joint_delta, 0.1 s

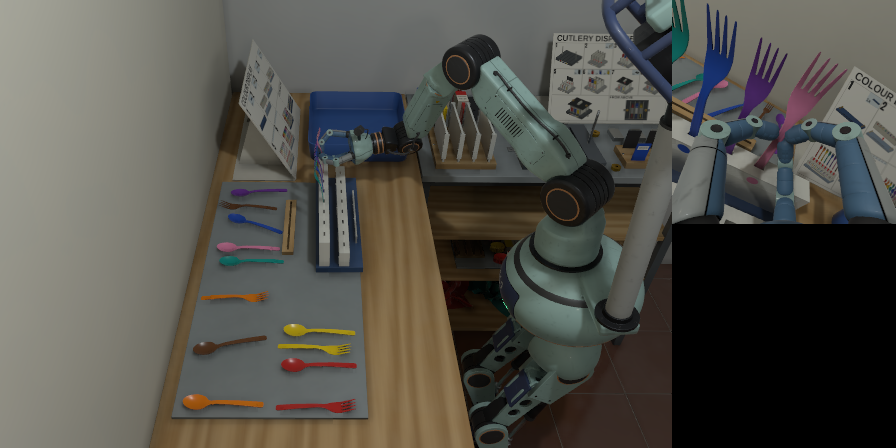R joints 48 49 102 120 72 -64, 563 -337 1014, 98 15 -14, 14 -99 -3, 6, tips 0 -14 132, 7 6 130, -7 6 131. Torso joints 303. Base. Camera 530 1086 1973, -1 -76 -65, -100 0 2

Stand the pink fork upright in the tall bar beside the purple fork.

R498507498503501495494t500504497i497497497m504496497 B500500500
